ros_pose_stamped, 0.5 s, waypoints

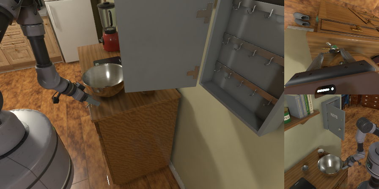R 433 -13 960, 54 -24 -80, 37 93 -3, 69. Camera -73 -542 1544, 70 33 -63, 41 -91 -3
pose: {position: {x: 0.4328, y: -0.0127, z: 0.9596}, orientation: {x: 0.175, y: 0.933, z: -0.073, w: 0.305}}
gripper: {position: 0.0687}

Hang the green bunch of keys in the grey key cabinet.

pose: {position: {x: 0.3744, y: -0.1253, z: 0.9916}, orientation: {x: 0.399, y: 0.849, z: -0.247, w: 0.244}}
gripper: {position: 0.0628}
